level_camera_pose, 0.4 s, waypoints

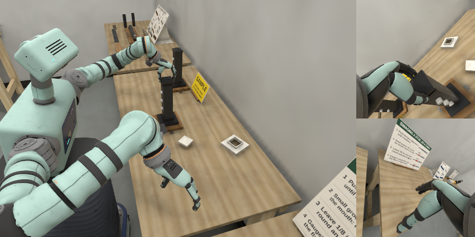R 8 517 354, 0 100 0, 83 0 -55, 81, tips 13 -10 103, 18 89 104, 3 90 105. L -52 569 1045, -1 100 0, -95 -1 -31, 50, tips 13 -8 105, 19 -70 105, 4 -71 105. Base. Camera 850, 0 61 79, 100 -1 0
R502629338500600500583500445081t500500500i500500500m500500500 L487642511499600500405499469050t500500500i500500500m500500500 B500500500

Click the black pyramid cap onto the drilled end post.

L487646511499600500405499469035t504460488i498527494m500514497
